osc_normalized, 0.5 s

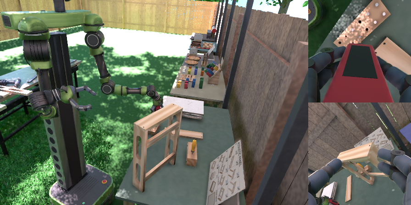R 478 -259 1397, 89 41 -20, 22 -77 -60, 54, tips 0 -36 145, 12 35 146, -12 35 146. L 494 477 963, 0 -1 -100, 64 77 -1, 35, tips 0 25 143, 12 -26 146, -12 -26 146. Base. Camera 1154 -918 1867, -40 79 -46, 88 47 6

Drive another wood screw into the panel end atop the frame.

[0.003, -0.003, -0.002, 0.000, 0.000, 0.000, 0.13, 0.000, 0.000, 0.000, 0.000, 0.000, 0.000, 0.000, 0.000, 0.000, 0.004, -0.002, 0.020, 0.000, 0.000, 0.000, 0.69, 0.000, 0.000, 0.000, 0.000, 0.000, 0.000, 0.000, 0.000, 0.000, 0.000, 0.000, 0.000]
